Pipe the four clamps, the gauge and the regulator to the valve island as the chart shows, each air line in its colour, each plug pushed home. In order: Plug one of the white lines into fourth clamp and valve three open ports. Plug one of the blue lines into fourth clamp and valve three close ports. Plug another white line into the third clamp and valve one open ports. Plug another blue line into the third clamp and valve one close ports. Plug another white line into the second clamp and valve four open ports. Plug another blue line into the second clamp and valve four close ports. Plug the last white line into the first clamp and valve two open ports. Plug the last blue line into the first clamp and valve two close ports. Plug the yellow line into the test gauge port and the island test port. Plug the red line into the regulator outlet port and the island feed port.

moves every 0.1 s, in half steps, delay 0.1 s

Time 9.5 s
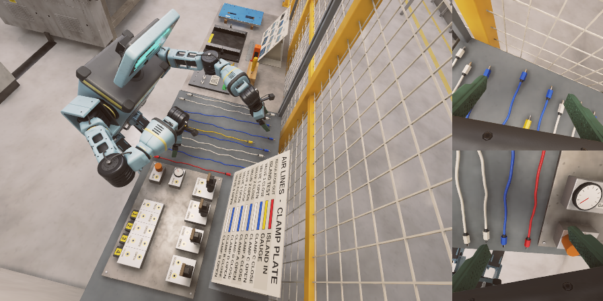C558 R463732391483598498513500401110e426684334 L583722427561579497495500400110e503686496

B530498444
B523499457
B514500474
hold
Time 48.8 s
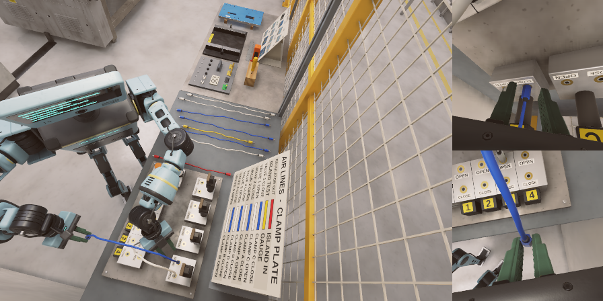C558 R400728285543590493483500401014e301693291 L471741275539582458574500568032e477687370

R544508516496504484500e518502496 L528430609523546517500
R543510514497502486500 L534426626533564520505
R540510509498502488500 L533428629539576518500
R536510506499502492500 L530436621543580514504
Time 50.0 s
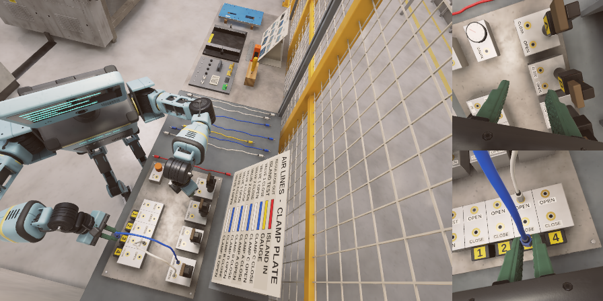C558 R422735287556582488479500402014e316697288 L485712329508599509573500432052e497671399

R530524493 L511488541515586467500e510482539
R530522493 L511490536509582467500e516488549
R524516495 L509492529505568475500e516492549
R518514497 L504496522502548482500
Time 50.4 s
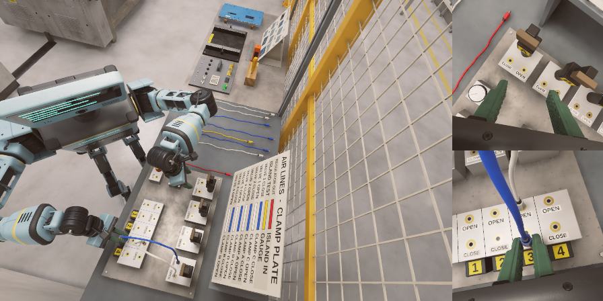C558 R430740285556582488479500402014e322700287 L488708339541591504510500400056e499666407

R509508497 L502496510498526490500
hold
hold
hold
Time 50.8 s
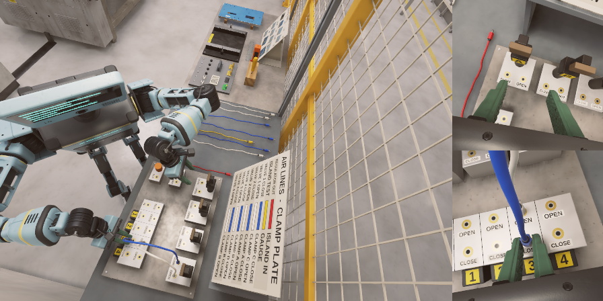C558 R432742285556582488479500402014e325701287 L489708342549587493486500401056e501666413

R501500502499500498500
R503500503498500494500
R508502505497500491500
R508500504497500491500
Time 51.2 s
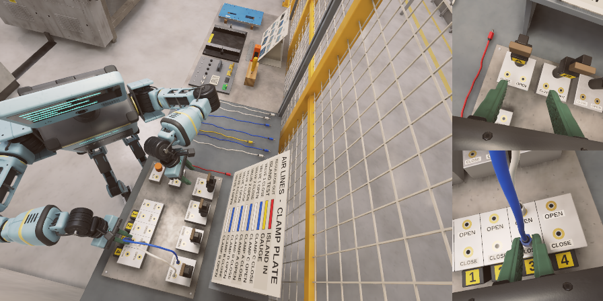C558 R432742285557581488479500402014e324701287 L489708342549587494487500401056e501666413

R503500503
R501504502
R500508500
R500512500
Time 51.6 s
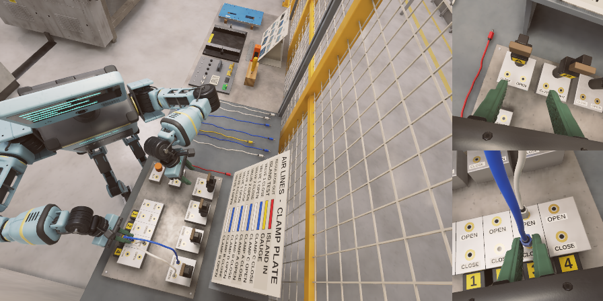C558 R433743286561578486479499402014e324702287 L489708342549587494487501401056e501666413

R500512500
R500512500
R498514501
R498516501
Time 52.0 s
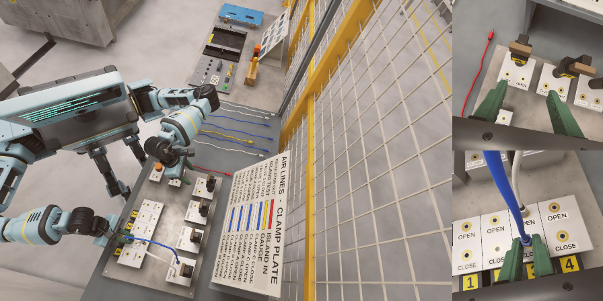C558 R434744286561578486479499402014e324704287 L489708342549587494487501401056e501666413

R498518501
R498518501
R498520501e504500500
R498524501
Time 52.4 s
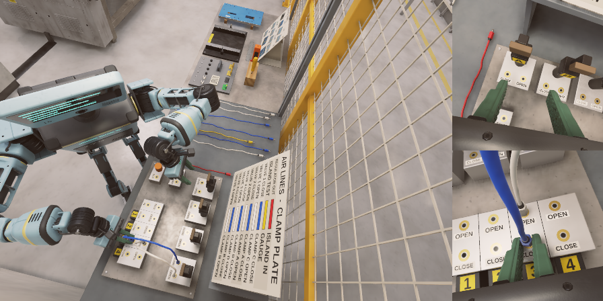C558 R433746286562578486479499402014e323705287 L489707342549587494487500401056e501666413

R498528501
R498532501
R501530502
R501532502
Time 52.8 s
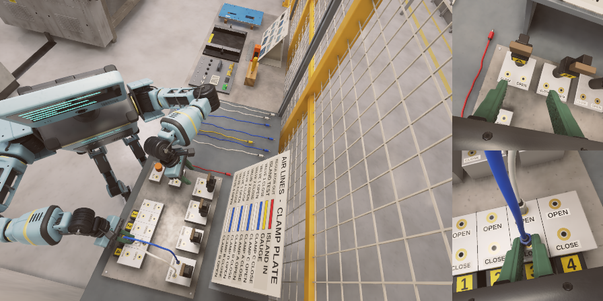C558 R433747286562577486479499402013e323705287 L489708342549587494487500401056e501666413

R501502497500500500500
R500502500501500504500
hold
R500502500501500502500
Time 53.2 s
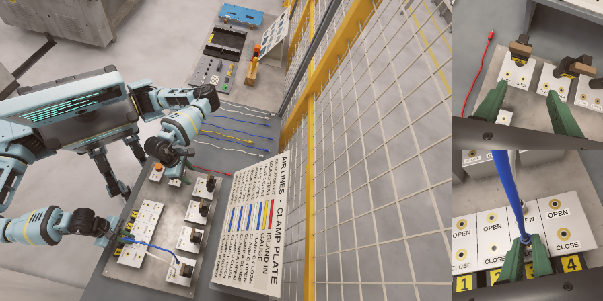C558 R433747286562577486479499402013e323705287 L489708342549587494487501401056e501666413

hold
hold
R500502500501500502510
R501502502501500504503
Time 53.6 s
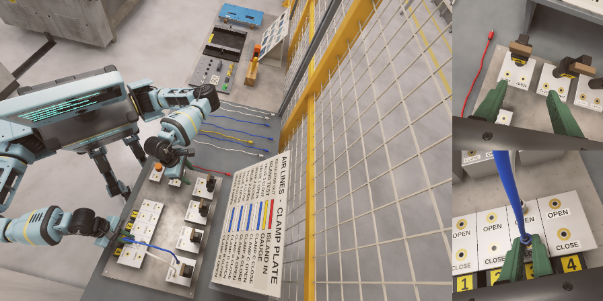C558 R433747286562578486479499402013e323705287 L489708342549587494487500401056e501666413

R501502502501500502509
R498498501
R494496500500500500506
R480486503
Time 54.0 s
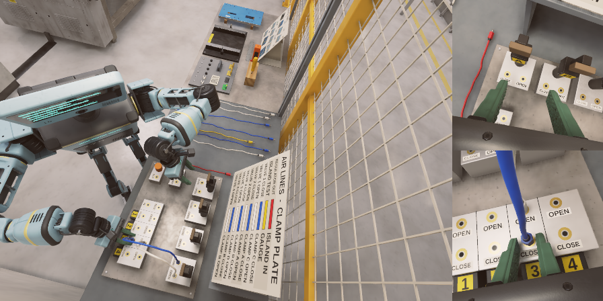C558 R433748286561578486479500402024e323705287 L489708342549587494487501401056e501666413

R460474506
R442464511
R432460512500500500508
R427458521503502509500
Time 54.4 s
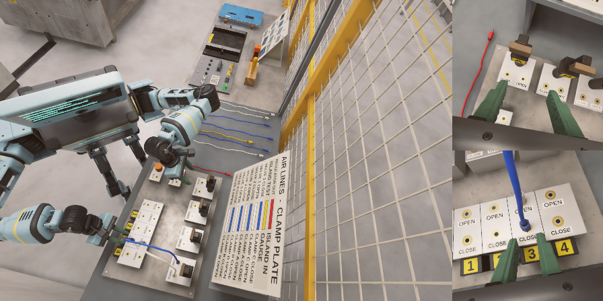C558 R426743287561578486479499402026e316703288 L489708342549587494487500401056e501666413

R421456534506508523510e464454507
R414454549512514545500e497434503
R404452563517520564509e532424505
R403452572523524575500e553424506
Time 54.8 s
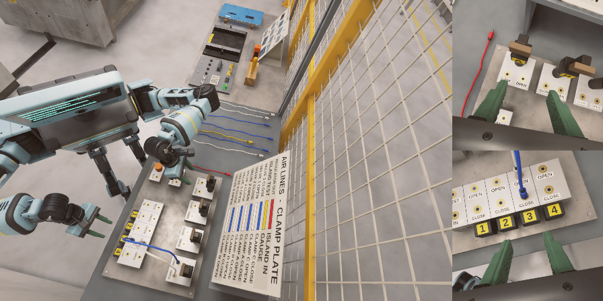C558 R411735293551585487475500403044e308694289 L489707342549587494487500401056e501666413

R408454573527526578505e565434508
R425464562525522568500e554452508
R446472545521516550500
R470484528514510531500
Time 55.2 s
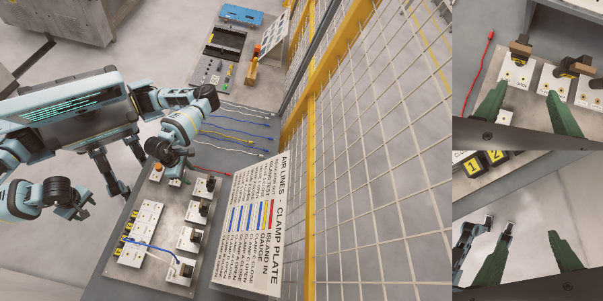C558 R390724310497600502458500409058e318680291 L489708342549587494487501401056e501666413

R487494511
hold
R500500500
hold
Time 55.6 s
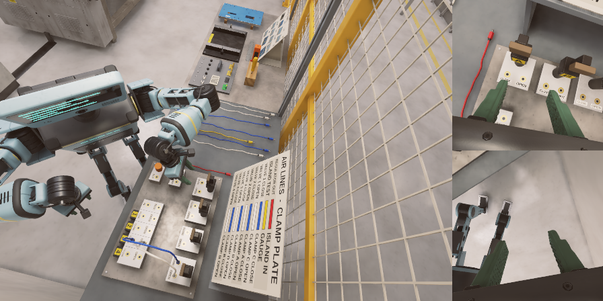C558 R386722313483598508454500411058e321679291 L489708342549587494487501401056e501666413

B500502503
B498507512
B496513523
B494520534
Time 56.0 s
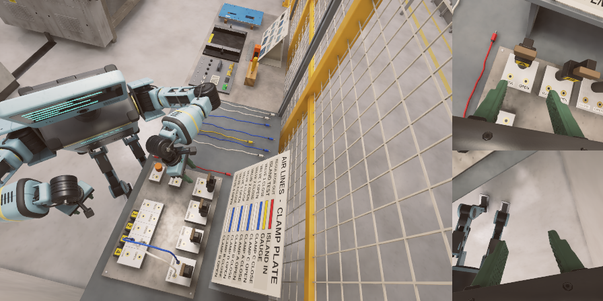C558 R389723315483598508456500410058e324679291 L491708346549587495489501401056e502666415

B493525544
B491529552
B490532558
B489534560
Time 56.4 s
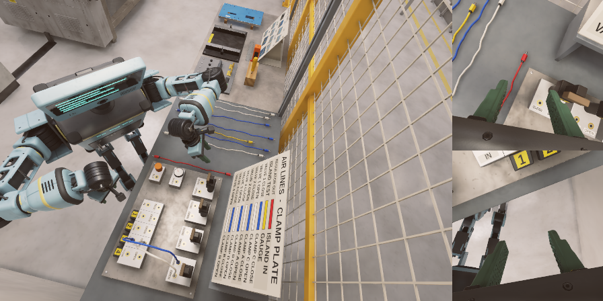C558 R411723328482598506468500405058e347679295 L508708372549587502503501400056e508666440

B489535561
B490534559
B491531555
B492527548
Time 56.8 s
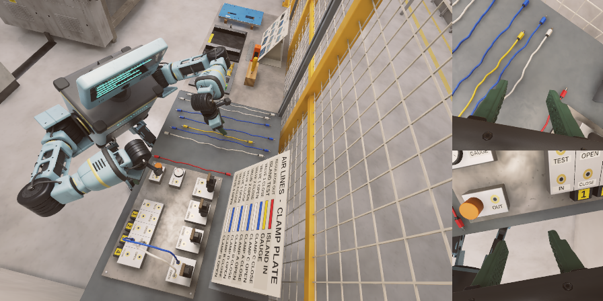C558 R437722350481598502486500401058e379679305 L524708411548587510520500402056e512666477

B493522540
B495516530
B497510519
hold
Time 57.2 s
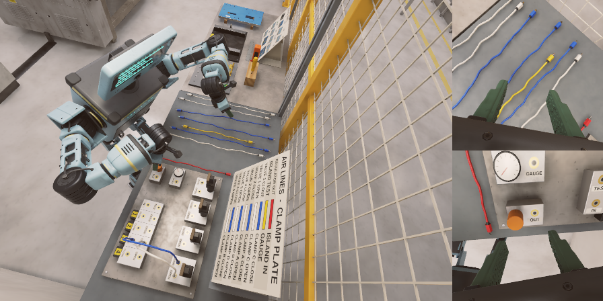C558 R450722365481598500497500400058e400679316 L530708435547587515531500405056e510666503

hold
R498502501 L500500496 B500500500
R498504518500502504500 L510506492500506496500
R499508543500504511500 L526516488502512493500
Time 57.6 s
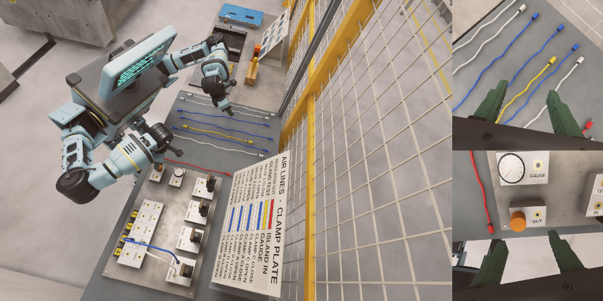C558 R450723366481598500497500400058e402679317 L530708436547587516531500405056e510666505

R498516575500508517500 L544528475503520486500
R496524599502512523500 L561538463505528479500
R494530622503514531500e591504567 L572548454504534477500
R492534635504514535500e595512578 L582552450504536475500e512526485
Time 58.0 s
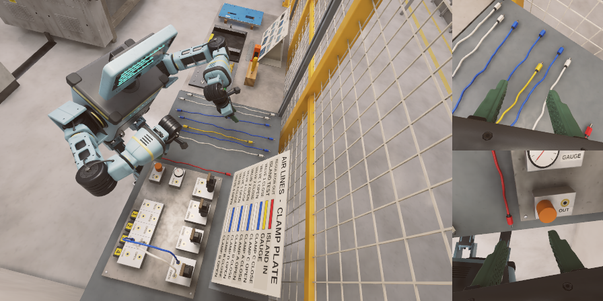C558 R450726380470595502492500400058e414679324 L539713431557582511518500402056e512669503

R491538638504514535500e591524584 L584556450501534474500
R490540629506514534500 L580556451500528477500
R490538612508510533500 L574558453499522481500
R489538591507506531500 L572560454498518484500
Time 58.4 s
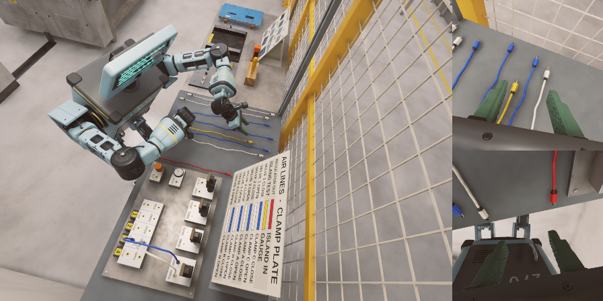C558 R449734412444582510481500402058e434683341 L558726419572569496493501400056e515676499

R488542571506504528500 L574566451496514484500
R488544554505502526500 L576574453497512486500
R490546542507500525500 L572574454498512488500e508550452
R491546538507500525500 L566568459498510488500
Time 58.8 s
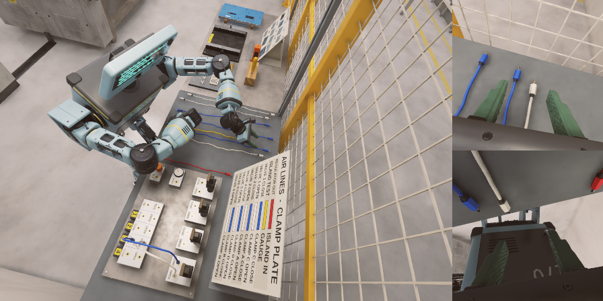C558 R447743426428568515479500402058e443695353 L573741408577562487483501401056e517687491

R491538529505500519500 L550550469497506491500
R494528519503500514500 L533534479498504494500
R496514508 L515516490
R497504503 L505506496
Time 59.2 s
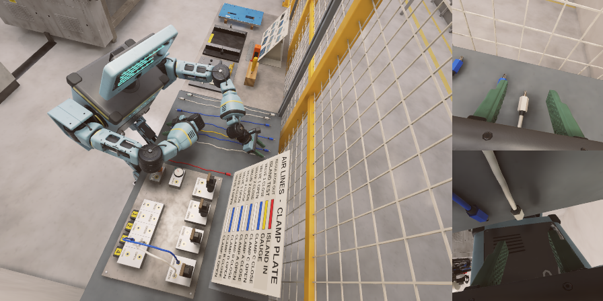C558 R445751432420557517479500402058e446706360 L582751402580558483479500402056e517695483

hold
hold
R504512505500502500470e502498506 L494512502500500500472
R505524509 L490522502
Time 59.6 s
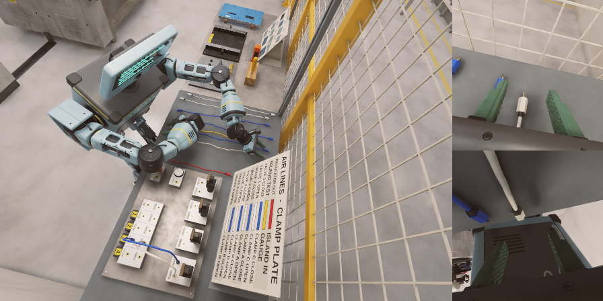C558 R445751432420557517479500402058e447706360 L583751402580557483479500402056e517696482

R503532508498502501500 L492532503
R501534502 L498532501
R500532500 L500532500
R500528500 L499528498
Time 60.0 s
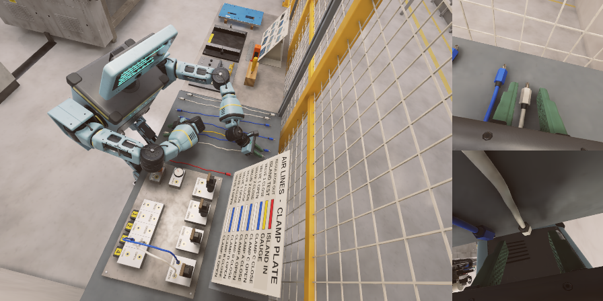C558 R446757433420557518478500402058e447709362 L581757402580557483479500402028e517699482

R500522500 L500520500
R500514500500500500466 L500514500500500500472
R500508500
R498508494499500498500 L500504500
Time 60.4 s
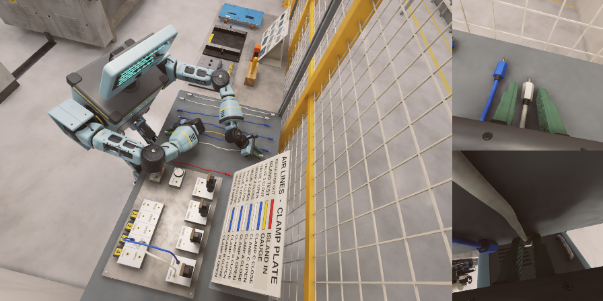C558 R446761434420557518478500402015e447712362 L581761402580557483479500402020e517701481

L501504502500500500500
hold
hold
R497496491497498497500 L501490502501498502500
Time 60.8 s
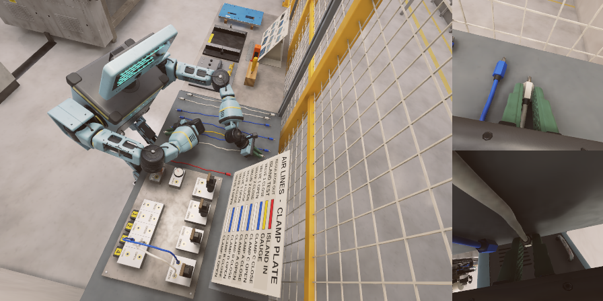C558 R446761434420557519477501403015e447712362 L581761402580557482479500402015e517701481

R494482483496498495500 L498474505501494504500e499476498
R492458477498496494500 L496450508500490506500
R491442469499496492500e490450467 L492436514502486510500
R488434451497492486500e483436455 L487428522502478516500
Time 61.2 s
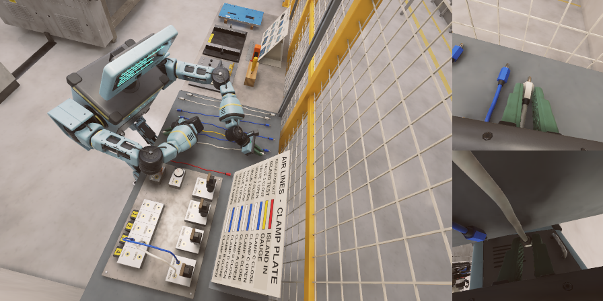C558 R445755430422560516480500402015e446708359 L581754404579560487484500401015e517697482

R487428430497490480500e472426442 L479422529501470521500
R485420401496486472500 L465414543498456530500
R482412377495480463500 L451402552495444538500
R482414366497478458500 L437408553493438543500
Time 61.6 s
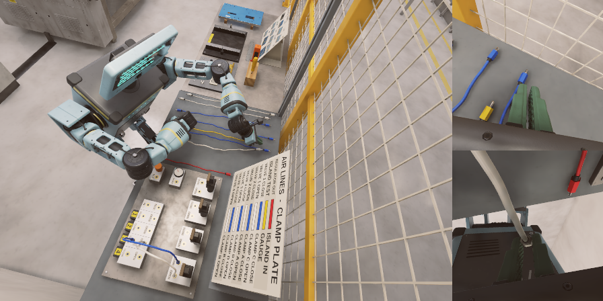C558 R441739412433574508488500401015e439693346 L575737412567574506510499401000e516687482

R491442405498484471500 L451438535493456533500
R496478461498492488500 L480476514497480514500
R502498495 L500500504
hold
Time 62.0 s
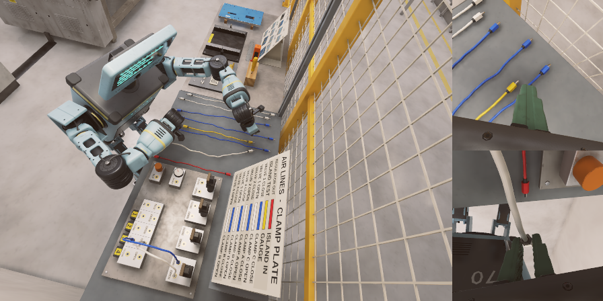C558 R438729397447585501497500400015e425682332 L567726418550585518535499406000e515681481

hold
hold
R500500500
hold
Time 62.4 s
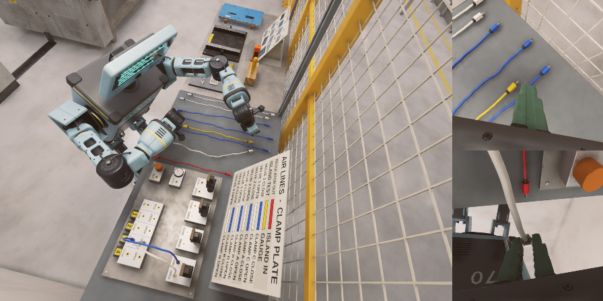C558 R439729397447585501498499400015e426682332 L567726418550585519536500407000e515681481

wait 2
L499510498500500496510
L500522494503502490520
L500538487507502485500
L500550483509504479524
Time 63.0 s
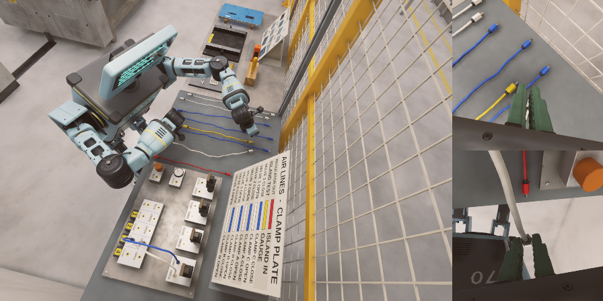C558 R439729397447585501498499400015e426682332 L567727417552584519535499406006e515682481

L501562478511504472500
L501566478512504470517
L499562479511504472500
L499556481508504476507e494526468
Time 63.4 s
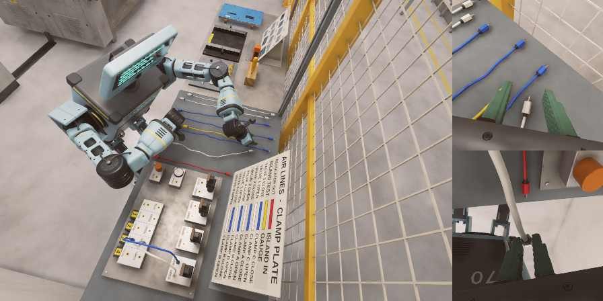C558 R439729397447585501498499400015e426682332 L567741413568570523533500405051e515688475

L500542487506504481500
L501528491506502487500
L500514496
L499504498501500497500
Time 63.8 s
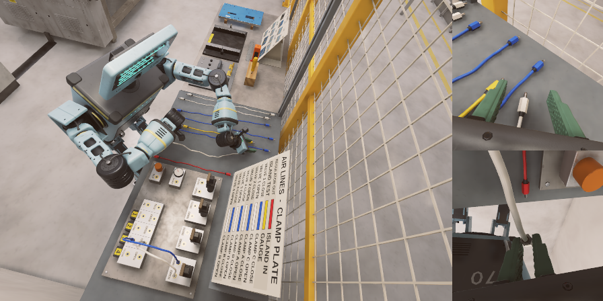C558 R439729397447585501498499400015e426682332 L567750410578558525530500405058e514693469

hold
hold
hold
hold
L497514499498504501470
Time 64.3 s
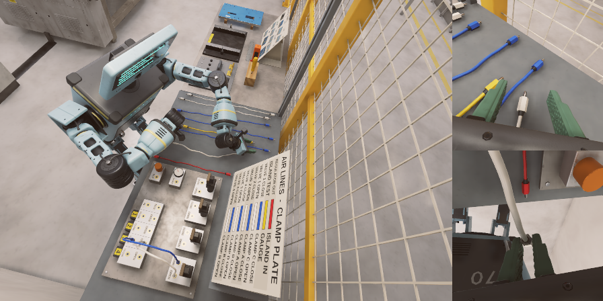C558 R439729397447585501498499400015e426682332 L567750410578557525530500405058e514693469

L495526498499508503500
L497534499501506502500
L499534498
L499534498
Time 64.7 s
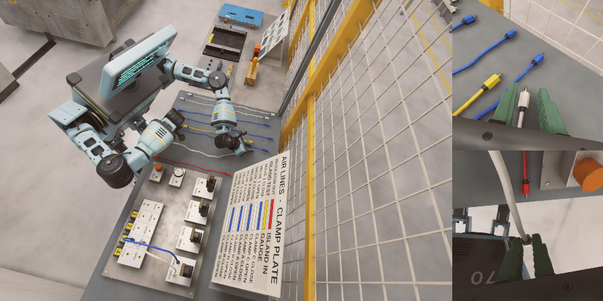C558 R439729397447585501498499400015e426682332 L567755409579558522527500404028e514695470

L500528500
L500522500
L500514500500502500472
hold
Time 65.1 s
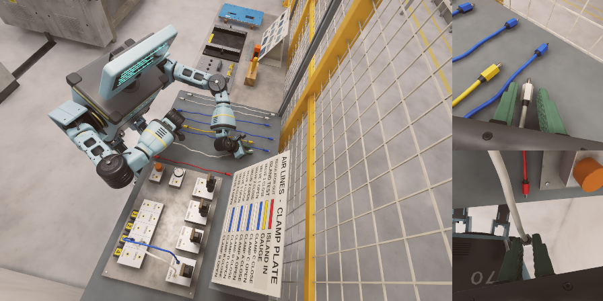C558 R439729397447585501498499400015e426682332 L567761409579558522527500404028e514699468

L499504503500500500500
L499504503
hold
hold
R499496498 L499492503501498502500
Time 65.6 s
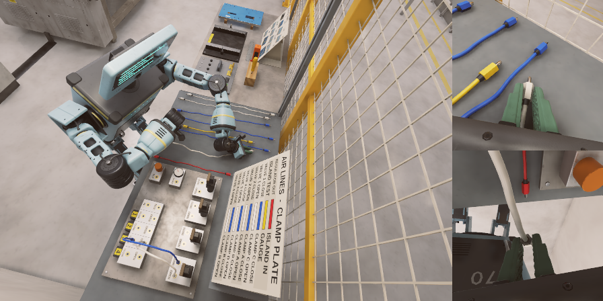C558 R439729397447585501498499400015e426682332 L567761409579557521526500404015e514700468

R500490494499498498500 L498476505500496504500
R500482487500498496500 L494452507498494507500
R497478482500498494500 L491436510497490510500e500456511
R497476474501496491500 L486428514495486515500
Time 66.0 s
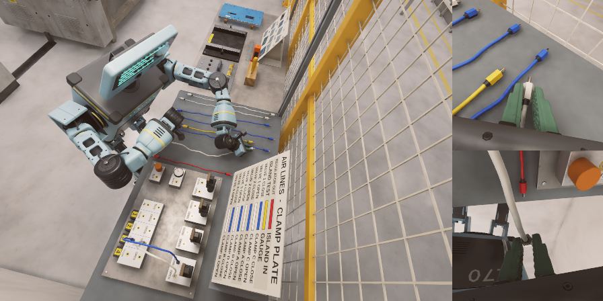C558 R439727395449586500499500400015e425681331 L566755410576561524530500404015e514697470

R499474462500492487500 L479422518492480520500
R501470444499490481500e443462468 L466412530487470528500
R501466429502488476500e426458461 L454404536481460535500
R504466424503488473500e422478456 L446402537475456537500
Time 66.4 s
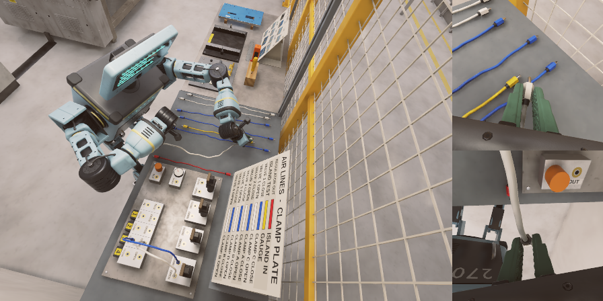C558 R438721385459591498504499400015e416676326 L560737416560574531546500411015e514687474

R508470424503486473500e427496459 L442410532473454538500e491444529
R512474429503486473500 L438422529471454536500e487434533
R517476436503486473500 L432430523469454533500e488448543
R521480441503488473500 L429440522466456530500e496470557
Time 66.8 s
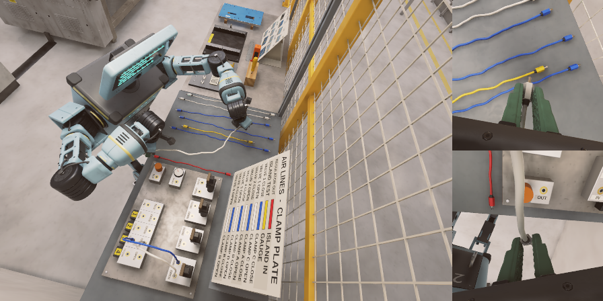C558 R440715369479598497514500401015e400674318 L547719423527592528572500431014e513675481

R522484445505488475500 L429448520465458526500e501488566
R522488456504488477500 L436460517467462521500e503498565
R521492464504490482500 L445474512472466517500e501504561
R519494472505492483500 L452482507473470514500e501506555
